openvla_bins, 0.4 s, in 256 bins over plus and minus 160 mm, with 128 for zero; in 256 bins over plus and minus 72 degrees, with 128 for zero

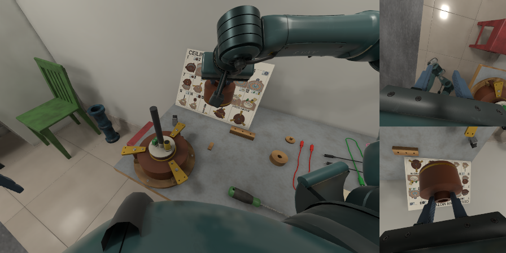R 92 -137 424, 9 -2 100, -99 -8 9, 34. L -408 158 307, 0 69 72, 44 -64 62, 46. Base. Head -18 46. Camera 512, 0 -70 -72

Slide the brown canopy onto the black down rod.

61 126 89 128 115 114 0 128 128 128 128 128 128 107 128 128 128 128 128
